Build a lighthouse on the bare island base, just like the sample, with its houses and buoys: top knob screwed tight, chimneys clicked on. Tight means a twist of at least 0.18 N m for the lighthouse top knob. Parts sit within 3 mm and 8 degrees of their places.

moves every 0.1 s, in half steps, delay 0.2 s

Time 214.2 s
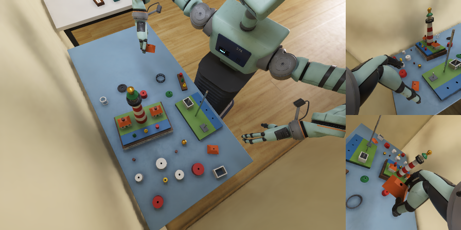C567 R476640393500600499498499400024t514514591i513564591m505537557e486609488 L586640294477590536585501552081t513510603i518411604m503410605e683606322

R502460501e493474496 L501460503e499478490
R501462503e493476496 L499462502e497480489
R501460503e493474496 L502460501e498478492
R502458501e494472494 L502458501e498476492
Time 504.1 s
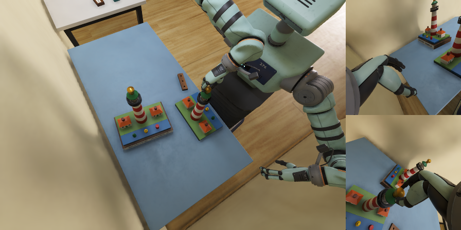C567 R543632334500600500406500467014t510520604i512557605m506536555e521570399 L602653264482590540592500540059t512496604i518424605m504425605e683662275

Rm500500505
R498498503500490500500m500500505
R501498503500460500500
R501498503500432500500
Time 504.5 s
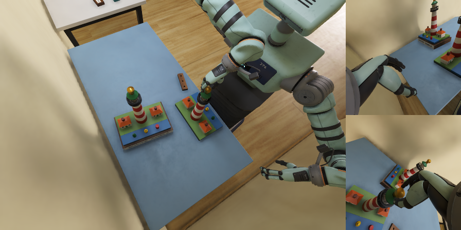C567 R543632334500600500406500467020t512516604i512562605m506536559e521570399 L602653264482590540592500540059t512496604i518424605m504425605e683662275

R499498504500422500500m500500501
R499498504500418500500
R501498503498412499500e436596541
R501498503498410499500
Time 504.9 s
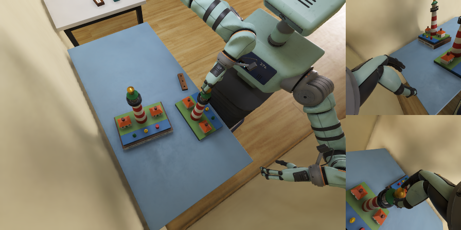C567 R543633334500600501434500425021t512516604i512562605m506536562e506584407 L602653264482590540592500540059t512496604i518424605m504425605e683662275

R498498503500408500500
R499496502500406500500
R501498503499408497500
R501498503499410497500
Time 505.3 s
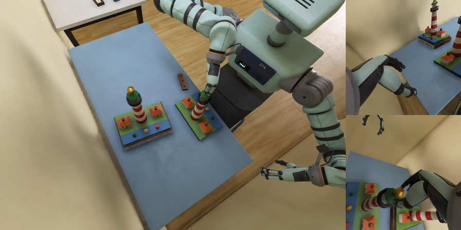C567 R543633334499600500489500401021t512516604i512562605m506536562e498599413 L602653264482590540592500540059t512496604i518424605m504425605e683662275

R501498503499412497500
R501498503500416500500t501503500i501496500e497552459
R502498501500420500500t501509500i501491500
R502498501500432500500t501511500i501488500
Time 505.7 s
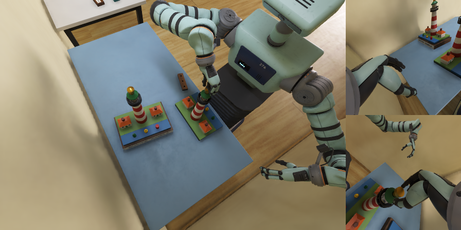C567 R543633334500600500555500416021t512516604i512562605m506536562e494613412 L602653264482590540592500540059t512496604i518424605m504425605e683662275

R502498501500462500500t500510500i500497500
R501498503500502500500t500502499i500496498
R499498504502546501500t500509497i501489496m500500498
R499498504502578501500t501516495i503482494m500500497
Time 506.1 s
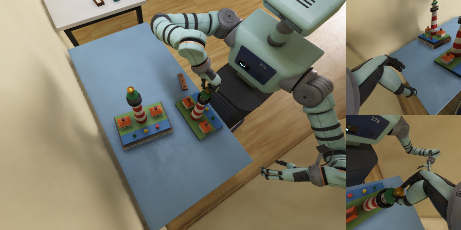C567 R543632333500600500587500450012t513522605i513557606m506536562e495618404 L602653263482590540592500540059t512496604i518424605m504425605e683662275

R501496503499592502500i503483494
R501496503497598501500t502517495i503481494m500500497
R502498504498604499500i502482494m500500497e513434524
R502498504498608499500
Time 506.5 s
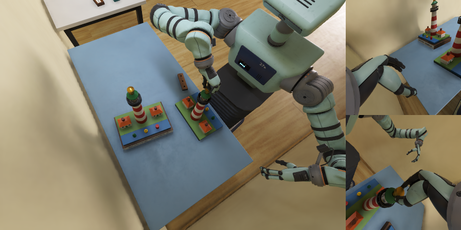C567 R543633333499600501553501415011t512522604i514555605m506536559e495612412 L602653264482590540592500540059t512496604i518424605m504425605e683662275

R502496504500608500500t504518495m500500497
R501496503499608502500
R502498501499606502500
R503496502499602502500t505518494m500501498
